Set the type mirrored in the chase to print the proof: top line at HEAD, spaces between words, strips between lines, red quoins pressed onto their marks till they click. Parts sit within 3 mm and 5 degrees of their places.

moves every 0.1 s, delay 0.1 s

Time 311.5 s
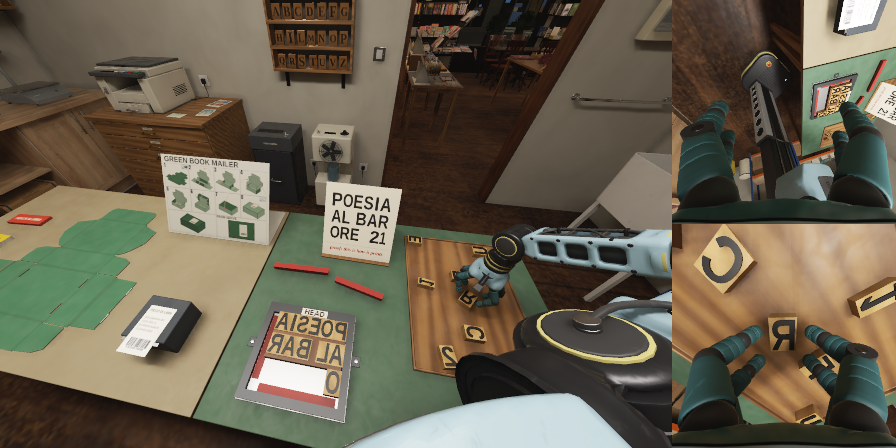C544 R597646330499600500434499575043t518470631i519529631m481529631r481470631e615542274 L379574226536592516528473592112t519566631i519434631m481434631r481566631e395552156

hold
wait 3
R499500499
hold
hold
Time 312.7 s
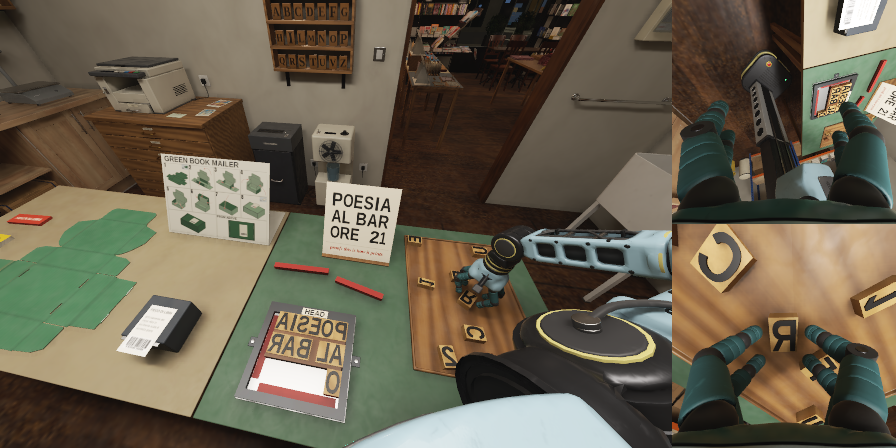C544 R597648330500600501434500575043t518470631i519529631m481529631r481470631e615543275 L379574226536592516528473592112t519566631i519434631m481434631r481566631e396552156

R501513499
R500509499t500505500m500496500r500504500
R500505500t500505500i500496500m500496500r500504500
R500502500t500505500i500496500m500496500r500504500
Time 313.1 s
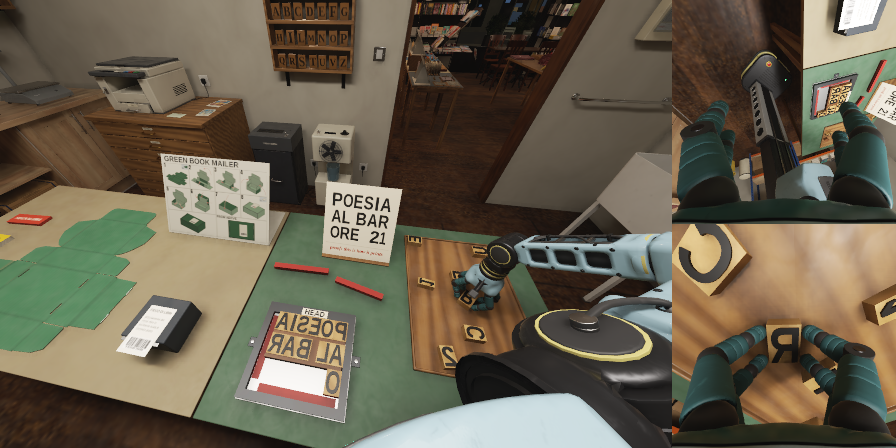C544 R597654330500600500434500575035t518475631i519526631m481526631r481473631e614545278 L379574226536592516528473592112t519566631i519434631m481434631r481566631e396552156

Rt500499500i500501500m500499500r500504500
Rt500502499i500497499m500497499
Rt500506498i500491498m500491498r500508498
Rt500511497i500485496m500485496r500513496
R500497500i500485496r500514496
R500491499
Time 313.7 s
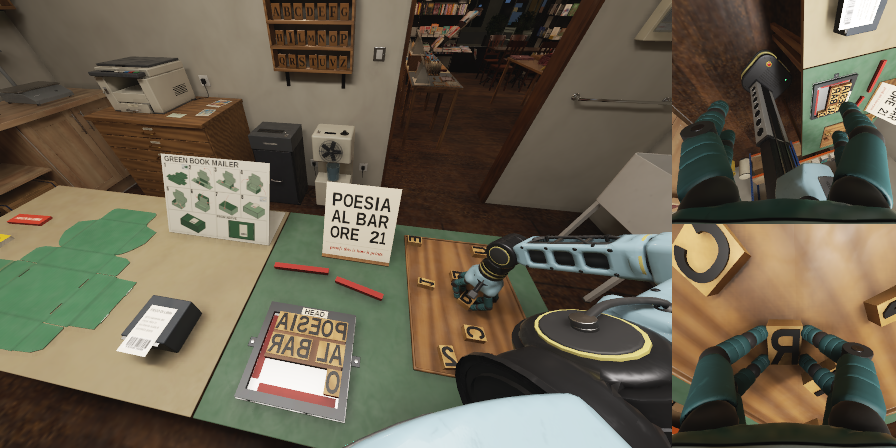C544 R597654330500600500434500575031t518477631i519525631m481524631r481476631e614545278 L379574226536592516528473592112t519566631i519434631m481434631r481566631e396552156

R500483499
R500476499
R496476498499496500500
R489480497499490500500
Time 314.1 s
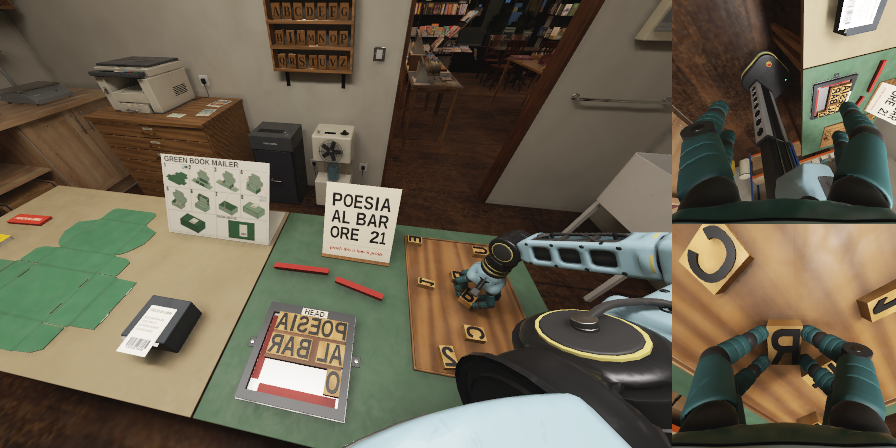C544 R597650330500600501434500575031t518477631i519524631m481524631r481476631e614543276 L379574226536592516528473592112t519566631i519434631m481434631r481566631e396552156

R474487492499476500500
R455491488500460500500e500502501
R440494483500447500500e499506506
R432496481500440501500e498510512
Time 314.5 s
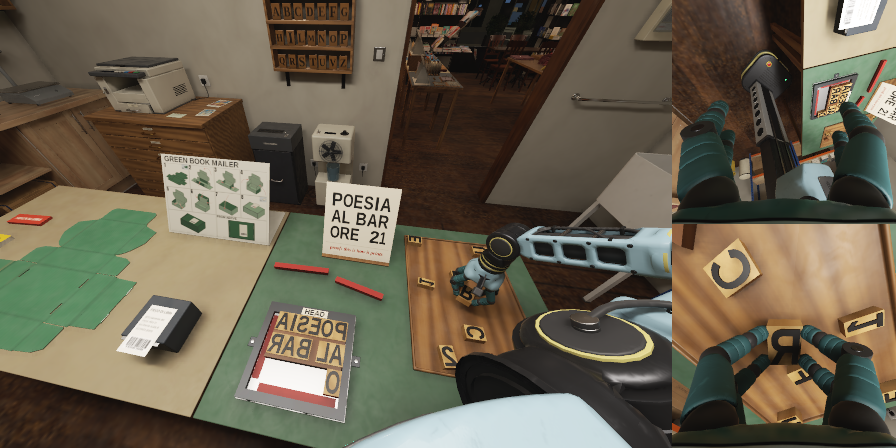C544 R590644328500600500419500559031t518477631i519524631m481524631r481476631e615541274 L379574226535592516528473592112t519566631i519434631m481434631r481566631e395552156

R430498479500438501500e496514518
R430499478500437501500
R430500477500437500500
R430499476500437500500
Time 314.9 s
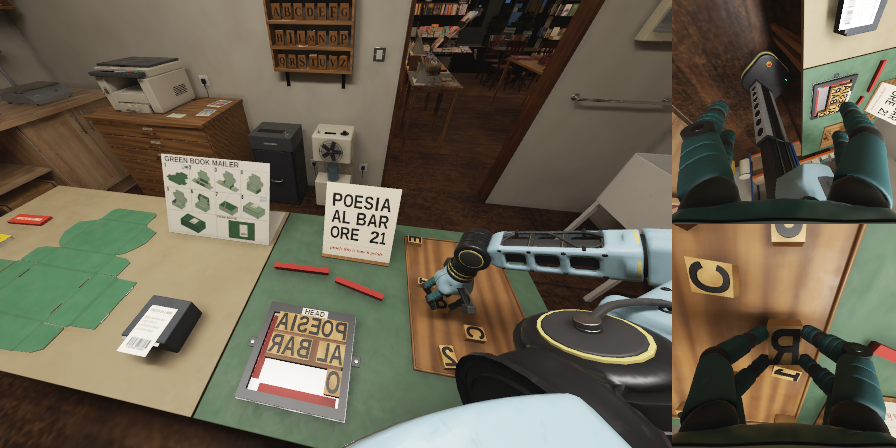C544 R567644321500600500400500492031t518477631i519524631m481524631r481476631e614545279 L379574226536592516528473592112t519566631i519434631m481434631r481566631e396552156

R431500475499438500500
R431499474499438501500
R432500472499438501500
R433499471500438502500
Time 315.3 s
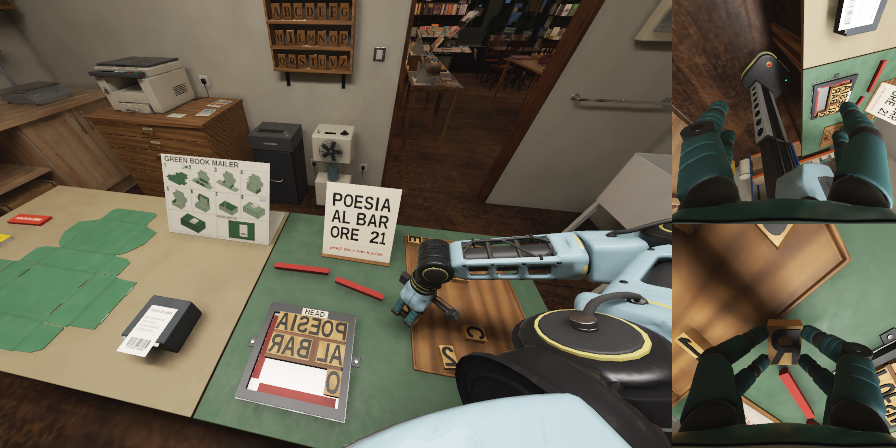C544 R544643313501600500430501428031t518477631i519524631m481524631r481476631e609556291 L379574226535592516528473592112t519566631i519434631m481434631r481566631e396552156

R434500469500438501500e457542540
R435499468500438501500e448539540
R435499465500437501500
R437499463500437501500
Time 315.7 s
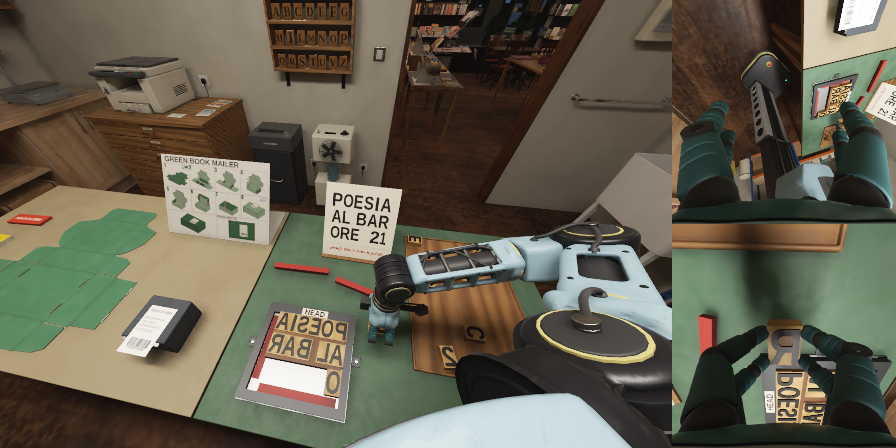C544 R522644304500600500495500400031t518477631i519524631m481524631r481476631e596570304 L379574226535592516528473592112t519566631i519434631m481434631r481566631e396552156

R438500461500437501500
R439502459500437501500
R442504459500439501500
R445506459500441501500
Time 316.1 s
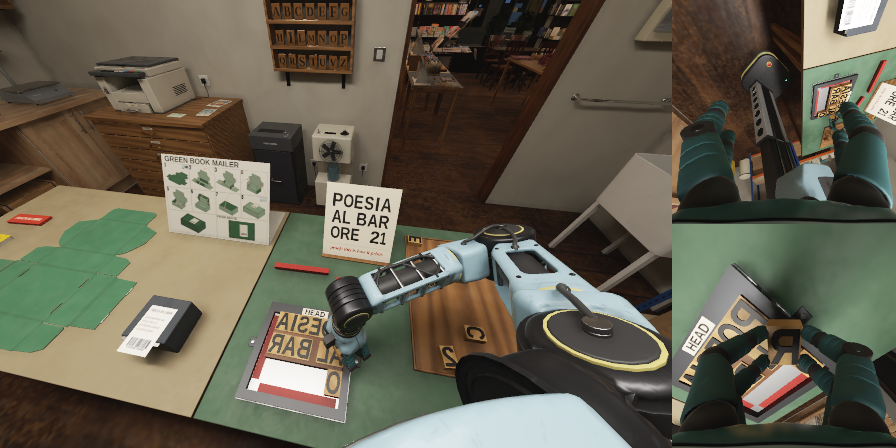C544 R501644291500600500563499422031t518477631i519524631m481524631r481476631e573581314 L379574226535592516528473592112t519566631i519434631m481434631r481566631e396552156

R454506464500450501500
R466506473500462501500
R479504483500476501500
hold
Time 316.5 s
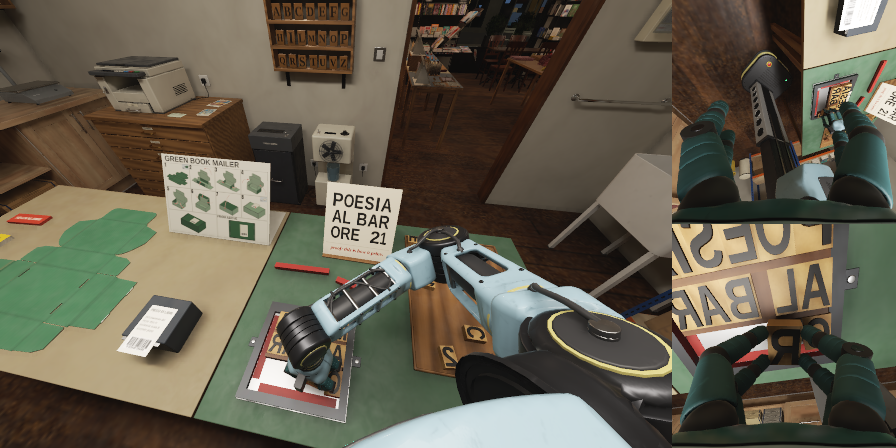C544 R484646279501600500596499472031t518477631i519524631m481524631r481476631e551585317 L379575226536592516528473592112t519566631i519434631m481434631r481566631e397552156

hold
R501500499
hold
R501500499
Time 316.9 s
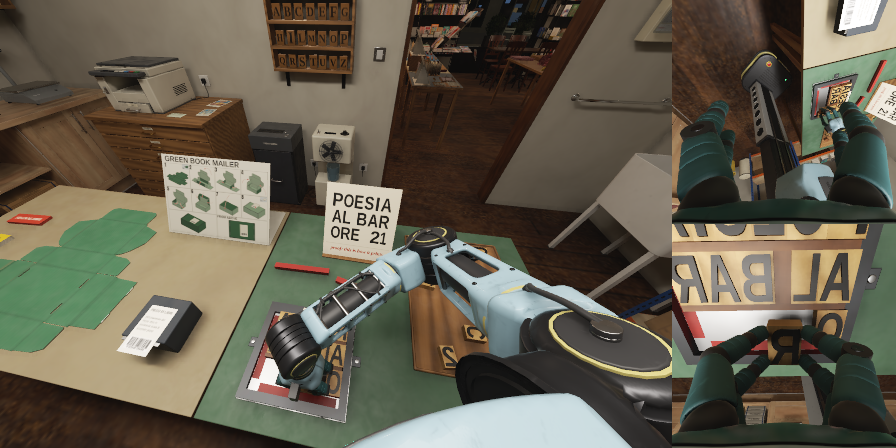C544 R481647278500600500598500482031t518477631i519524631m481524631r481476631e547586317 L379574226536592516528473592112t519566631i519434631m481434631r481566631e396552156

hold
hold
hold
R503500500
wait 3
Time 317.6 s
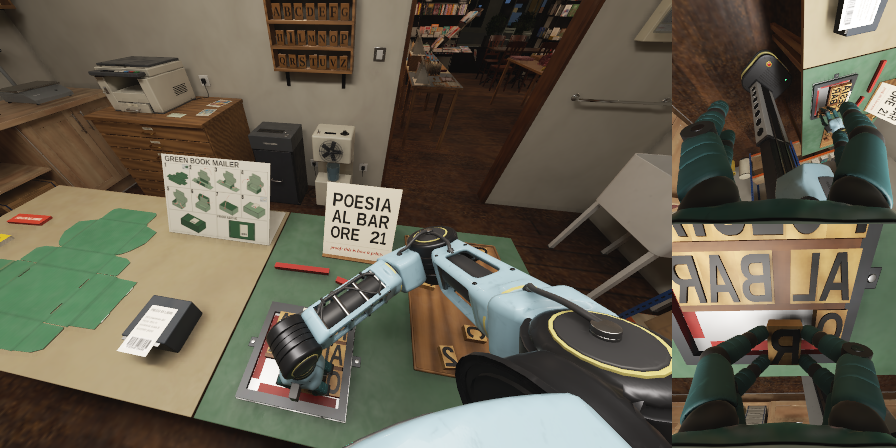C544 R482647278500600500598500482031t518477631i519524631m481524631r481476631e547586317 L379574226536592516528473592112t519566631i519434631m481434631r481566631e396552156

R501499499
hold
R501500499
R501507500500499500500
R501513501
R501517501
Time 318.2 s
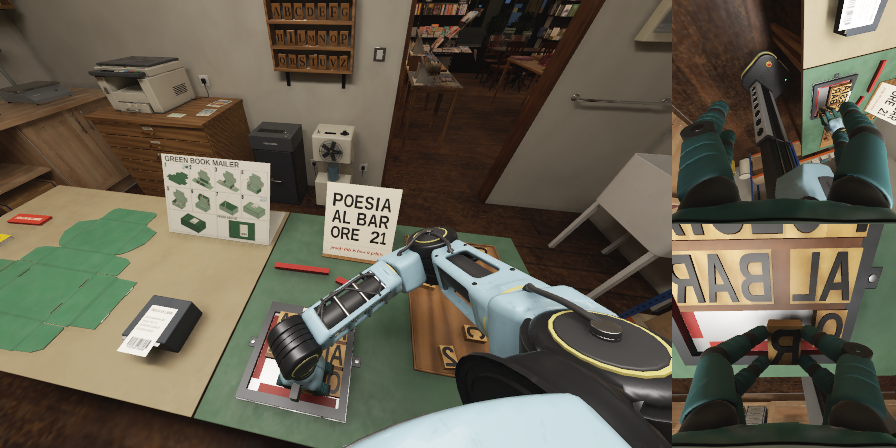C544 R482648277500600500598500482031t518477631i519524631m481524631r481476631e547586316 L379574226536592516528473592112t519566631i519434631m481434631r481566631e396552156

R501517501
R502514503
R502509504t500506498i500489497m500489497r500510497
R502505504t500502499i500496499m500496499r500503499
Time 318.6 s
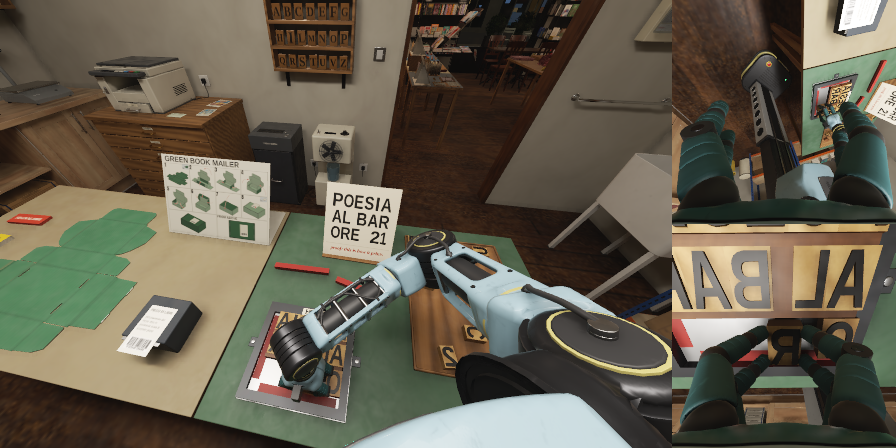C544 R482653278500600500599500483031t518477631i519524631m481524631r481476631e547587315 L379574226536592516528473592112t519566631i519434631m481434631r481566631e396552156

Rt500499500i500501500m500501500r500499500
R501500501t500498500i500503500m500503500r500498500
R501499500500500499500t500499500i500501500m500501500r500499500
R500498501499500491500t500498500i500503500m500503500r500498500
R498496500497500482500t500495500i500505500m500505500r500495500
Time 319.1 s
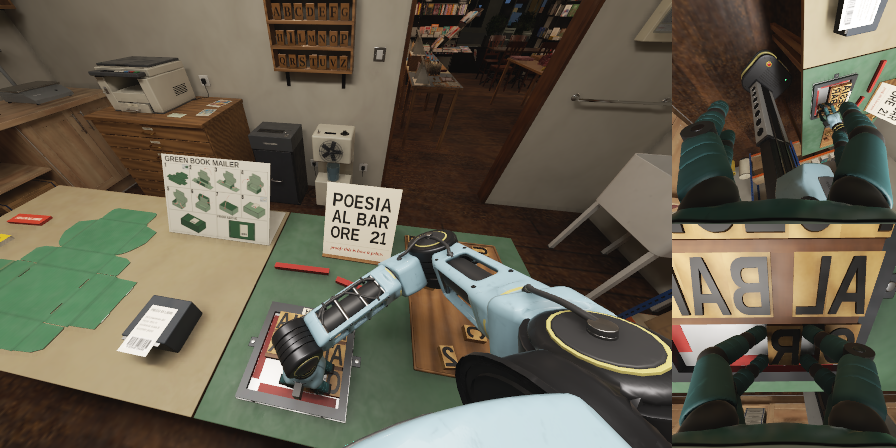C544 R482654279501600500599499483035t518475631i519527631m481526631r481474631e548588316 L379574226536592516528473592112t519566631i519434631m481434631r481566631e396552156

R498494500496500477500t500494500
R499493499496500477500r500496500
R505494499497500483500
R511496498
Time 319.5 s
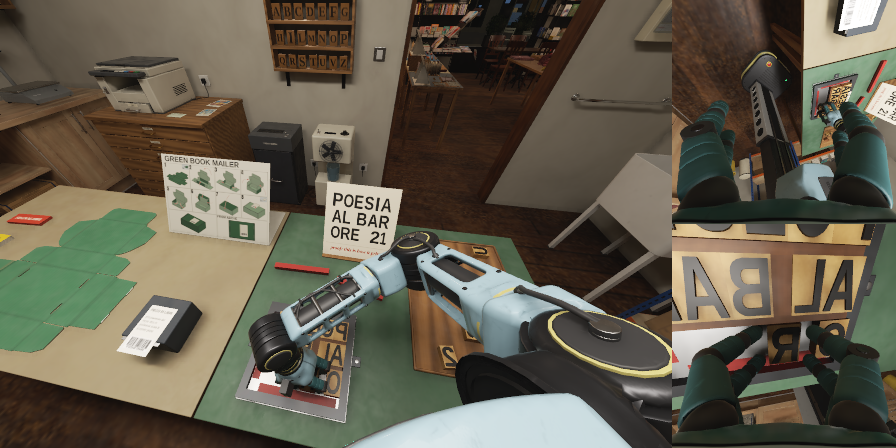C544 R482653279522597496596477483045t518470631i519531631m481530631r481470631e538587314 L379575226536592516528473592112t519566631i519434631m481434631r481566631e396552156

R516498497
R518500497
R515500497m500501500
R510500498
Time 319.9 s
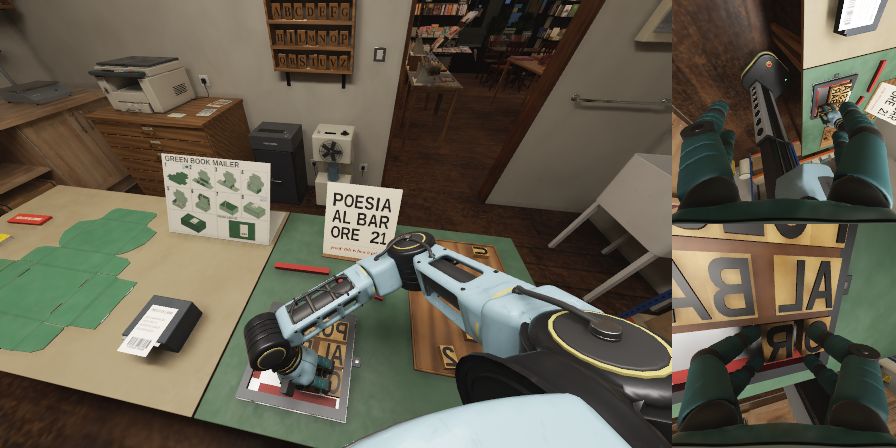C544 R486652279530595495594470484046t518469631i519531631m481531631r481469631e537587314 L379574226536592516528473592112t519566631i519434631m481434631r481566631e396552156

R506500499
R503500499
hold
hold
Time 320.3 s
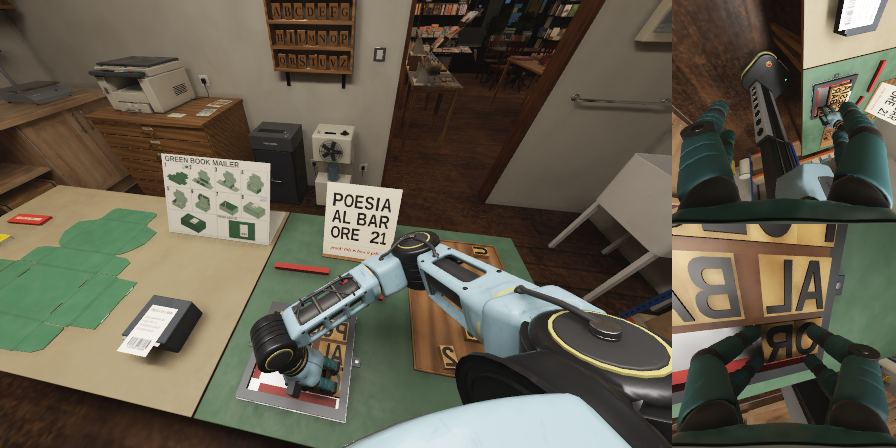C544 R488652278530595495594470484046t518469631i519531631m481531631r481469631e539587315 L379575226536592516528473592112t519566631i519434631m481434631r481566631e396552156

R499499500
R497497500501500501500
R496489500501500505500
R499479501502501510500t500503500i500497500m500497500r500503500
R507469507503504512500i500495500m500495500r500505500
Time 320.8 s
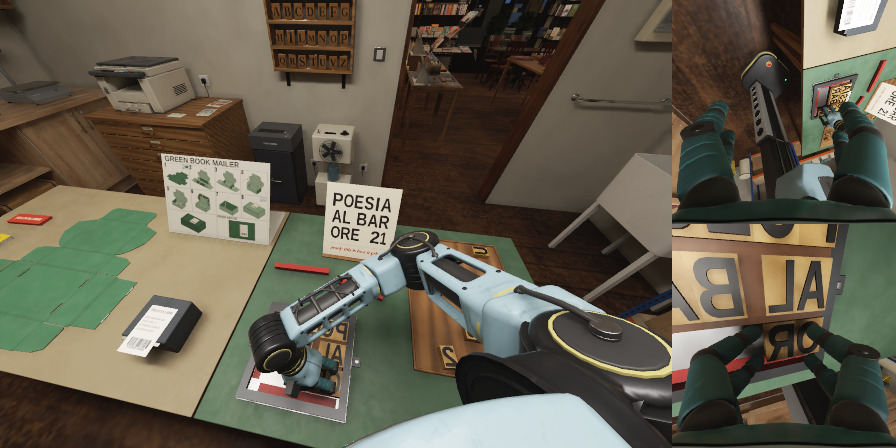C544 R487651278529596495594471483046t518469631i519531631m481531631r481469631e539587315 L379574226536592516528473592112t519566631i519434631m481434631r481566631e396552156

R517462515504510512500i500497500m500497500r500503500
R534458532505521512500t500503500i500495500m500495500r500505500
R550459547506531513500t500499500i500500501m500500501r500500501
R561471558506539512500t500500501m500501500r500499500
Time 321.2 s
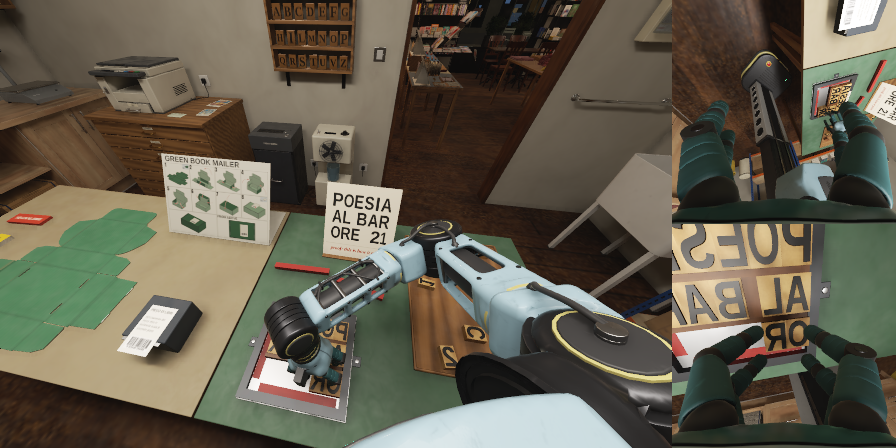C544 R491640283514599497595485473039t518472631i519528631m481527631r481473631e551582319 L379575226536592516528473592112t519566631i519434631m481434631r481566631e397552156

R566484562505542510500
R566495563503543506500i500501500m500501500r500499500
R564498564502543503500
R563499565501543500500
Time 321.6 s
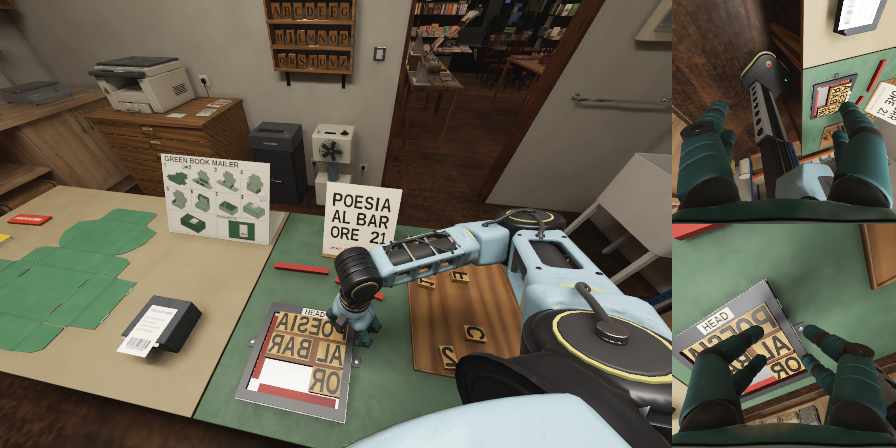C544 R510632302500600499574499433040t518472632i519528631m481528631r481472631e585570312 L379574226536592516528473592112t519566631i519434631m481434631r481566631e396552156

R562500565501542499500
R562500566500542499500
R561500566501542499500
R560499567501543499500
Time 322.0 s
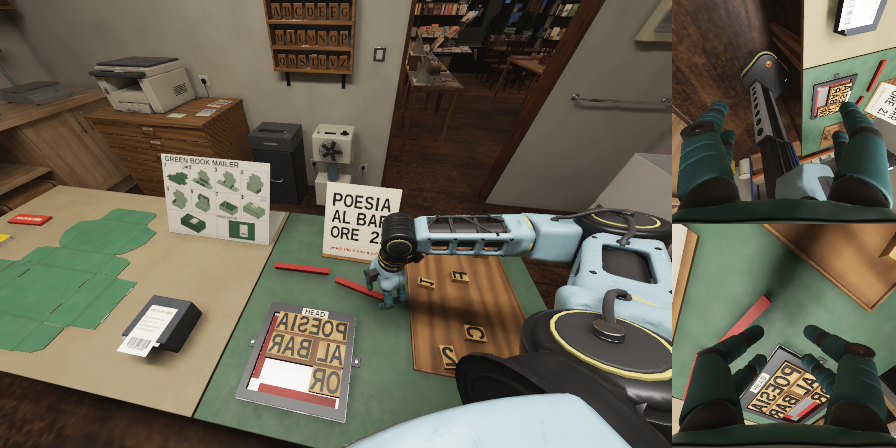C544 R530632324500600499534499406040t518472632i519528631m481528631r481472631e601561301 L379574226536592516528473592112t519566631i519434631m481434631r481566631e396552156

R558499568501541499500
R556499569501533499500
R554501571501523500500
R550507573501513500500
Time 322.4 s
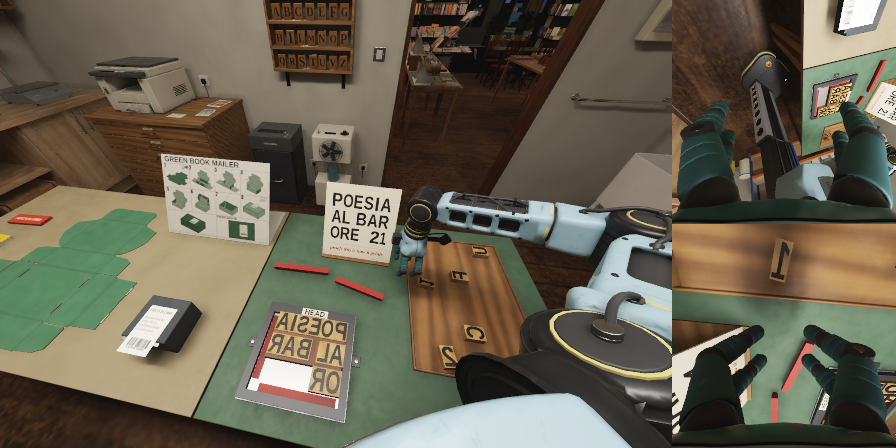C544 R550632347500600499488499401040t518472632i519528631m481528631r481472631e604558297 L379574226536592516528473592112t519566631i519434631m481434631r481566631e396552156

R546515575e474515527
R541526575e462520535
R535533571
R526533556
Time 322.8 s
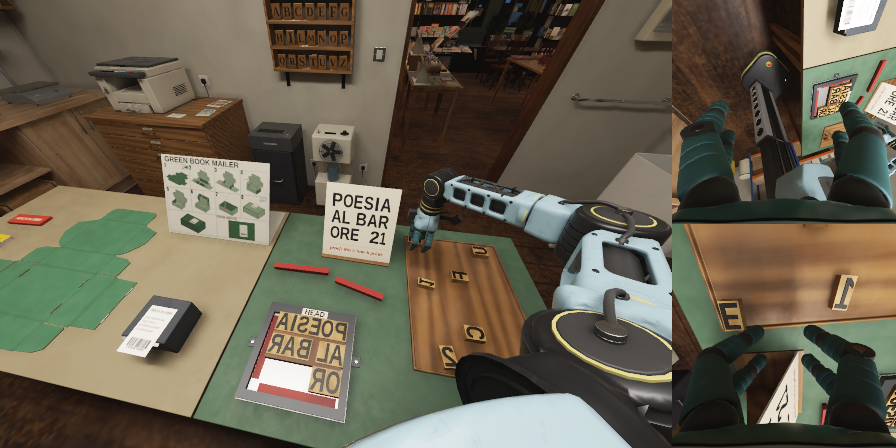C544 R566636372499600498477498403040t518472632i519528631m481528631r481472631e597562305 L379574226535592516528473592112t519566631i519434631m481434631r481566631e396552156

R516528539
R508518520
hold
R500502502
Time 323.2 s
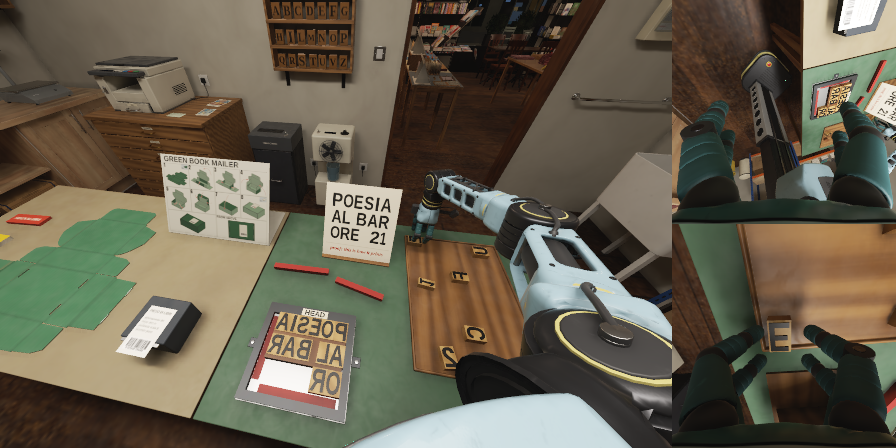C544 R573646387499600498476498403040t518472632i519528631m481528631r481472631e582569314 L379574226536592516528473592112t519566631i519434631m481434631r481566631e396552155

hold
R499500500
hold
hold
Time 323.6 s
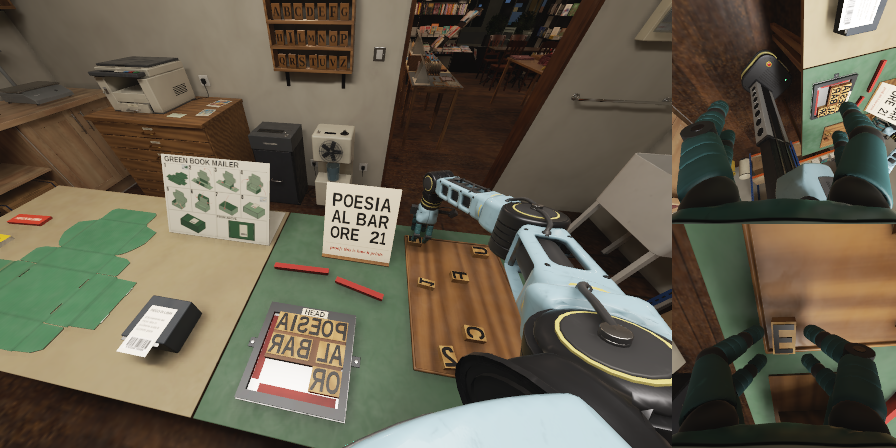C544 R573647388500600500477500403040t518472632i519528631m481528631r481472631e581569315 L379574226536592516528473592112t519566631i519434631m481434631r481566631e396552156

hold
R499499498
hold
hold
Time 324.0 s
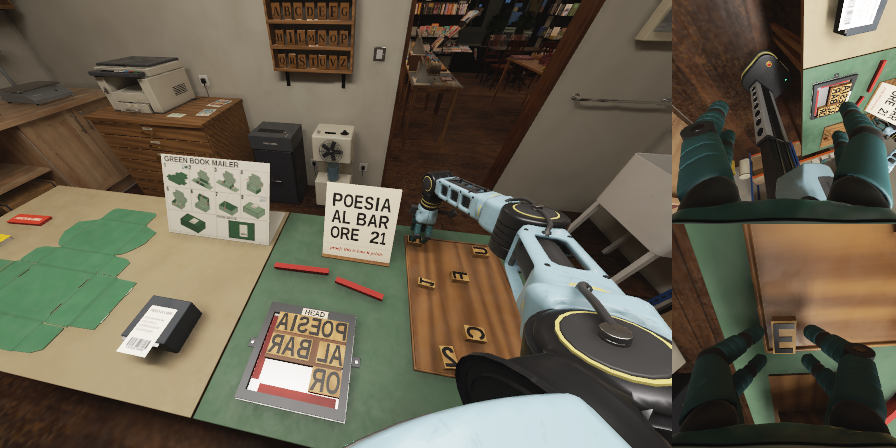C544 R573647388500600500477500403040t518472632i519528631m481528631r481472631e581570315 L379574226536592516528473592112t519566631i519434631m481434631r481566631e396552156

hold
R500507499
R500514500500499500500
R501519499
R500518499t500506500i500495500m500495500r500505500
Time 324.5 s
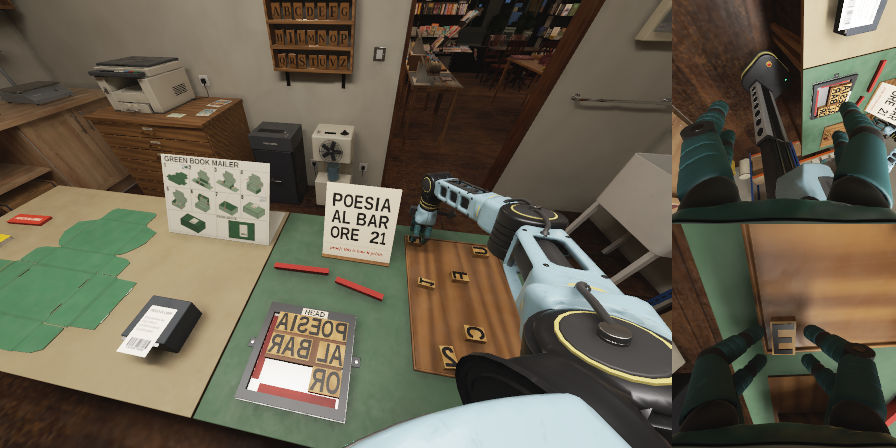C544 R573648388500600500477500403040t518472632i519528631m481528631r481472631e580570315 L379574226536592516528473592112t519566631i519434631m481434631r481566631e396552156

R501513499
R500509499t500506500i500495500m500495500r500505500
Rt500506500i500495500m500495500r500505500
Rt500504500i500494500m500495500r500505500
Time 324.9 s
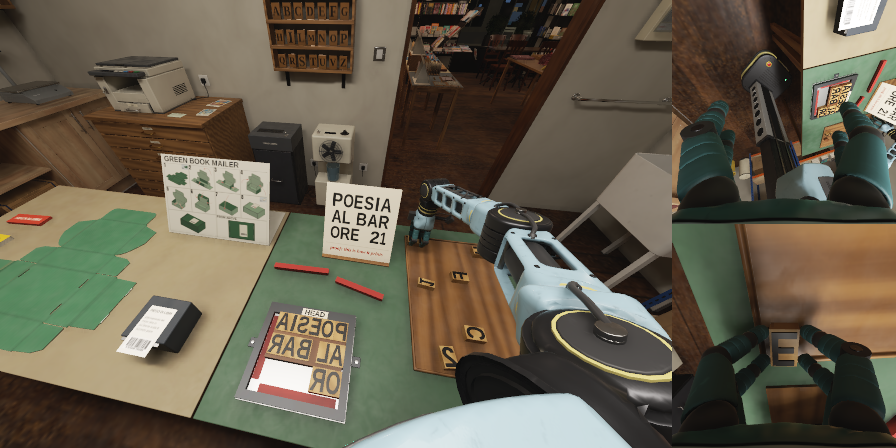C544 R573654388500600500478499402031t518477632i519524631m481524631r481476631e577573316 L379574226536592516528473592112t519566631i519434631m481434631r481566631e396552156

Rt500502499i500498499m500498499r500502499
Rt500506498i500492498m500493498r500507498
Rt500509496i500486495m500487496r500512496
Rt500511496i500483494m500485495r500515495
hold
Ri500484495
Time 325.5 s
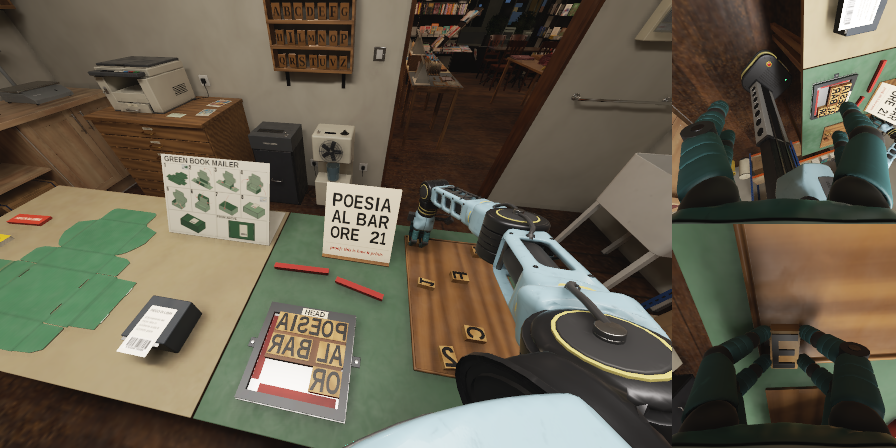C544 R573654388500600500478500402027t518480631i519523631m481522631r481479631e576573316 L379574226536592516528473592112t519566631i519434631m481434631r481566631e396552156

R501499500
hold
hold
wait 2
R500494498
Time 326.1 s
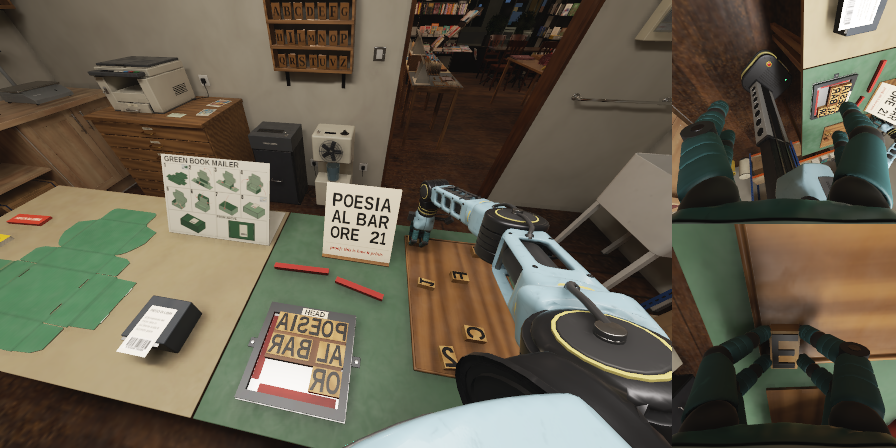C544 R573654388500600500478500402027t518480631i519523631m481522631r481479631e576573316 L379574226536592516528473592112t519566631i519434631m481434631r481566631e396552156

R501487498
R501478499
R500473498
R496472491500503500500
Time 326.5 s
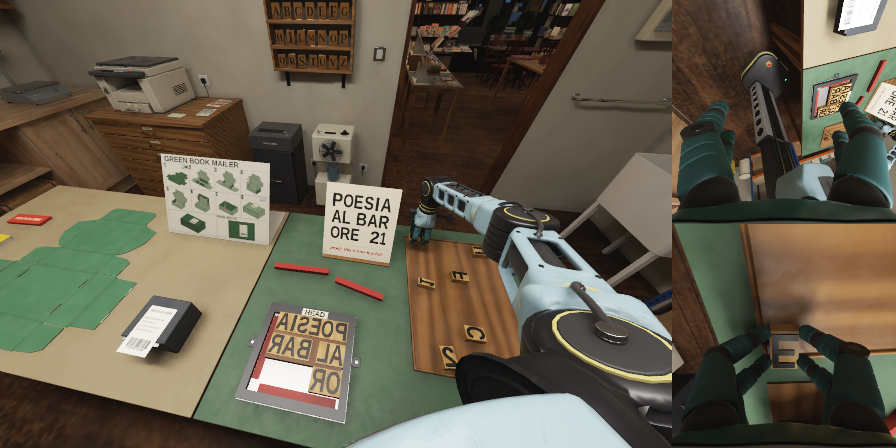C544 R573650388500600500478500402027t518480631i519523631m481522631r481479631e579572315 L379574226536592516528473592112t519566631i519434631m481434631r481566631e396552156

R491474479500506500500
R482476459500513500500
R472478439500518500500
R462484427499523501500
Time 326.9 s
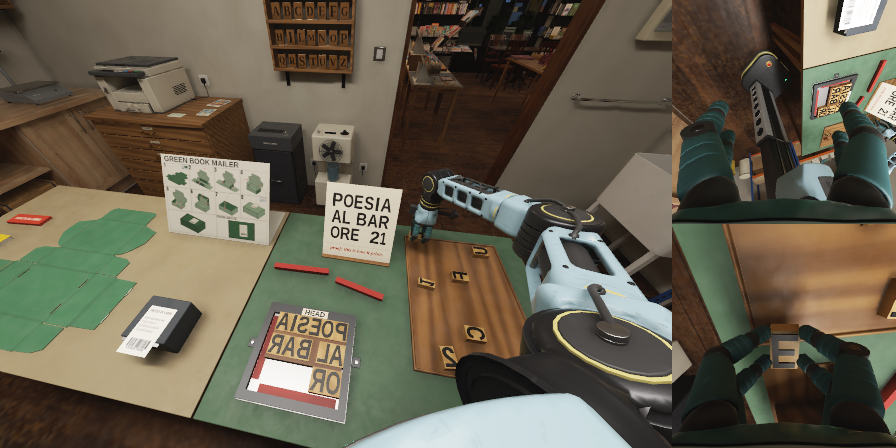C544 R569641380501600501470501405027t518480631i519523631m481522631r481479631e589567310 L379574226536592516528473592112t519566631i519434631m481434631r481566631e396552156

R454491424499524501500
R445497429498525501500
R438499436498525501500e504495497
R432500443498525501500e493504507
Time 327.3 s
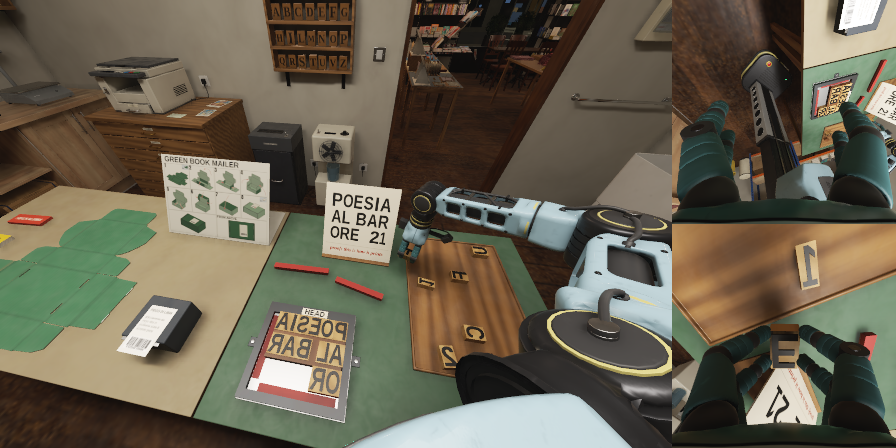C544 R554638357501600502445502417027t518480631i519523631m481522631r481479631e601561301 L379574226536592516528473592112t519566631i519434631m481434631r481566631e396552156

R429500447498525501500e484509515
R426500450499525501500
R425500452499525501500
R423500455499525501500
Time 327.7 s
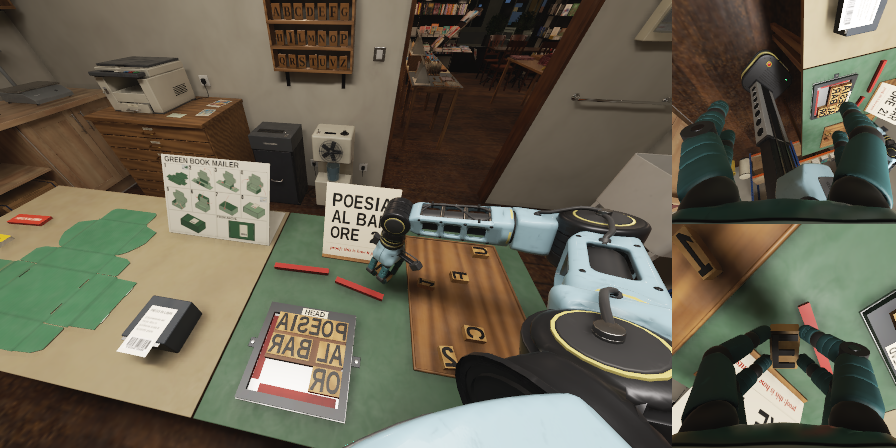C544 R530639340501600501424501436027t518480631i519523631m481522631r481479631e597564305 L379575226536592516528473592112t519566631i519434631m481434631r481566631e396552156

R423500458499524501500
R422499460500524501500e442525527
R421499461500524501500e435524524
R421499462500525501500e429523519
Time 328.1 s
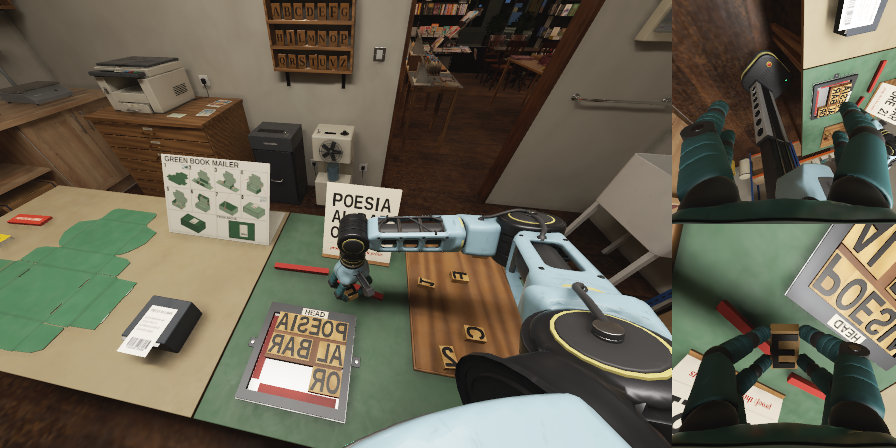C544 R504639326501600500409501459027t518480631i519523631m481522631r481479631e581572314 L379575226536592516528473592112t519566631i519434631m481434631r481566631e396552156

R421500463500525501500e425522512
R423499466500524501500
R429499469500522501500
R444499475500517501500
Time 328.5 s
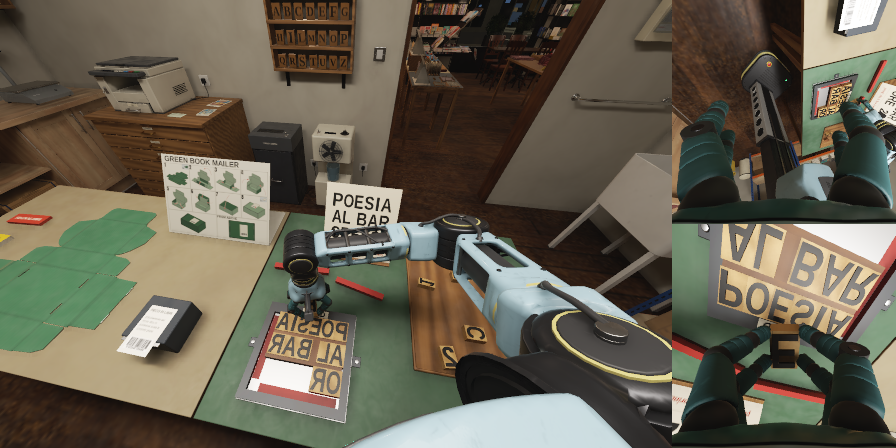C544 R478639315501600500401501486027t518480631i519523631m481522631r481479631e557579319 L379574226536592516528473592112t519566631i519434631m481434631r481566631e396552156

R461499482501512501500
R480500490501507501500
R492500496
hold
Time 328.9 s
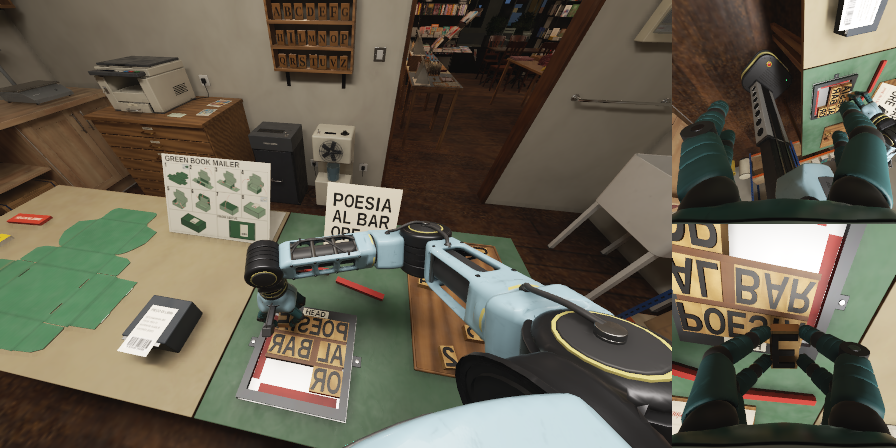C544 R465638309501600500400501500027t518480631i519523631m481522631r481479631e541583318 L379575226536592516528473592112t519566631i519434631m481434631r481566631e397552156

hold
R501499500500500501500
hold
B496502496
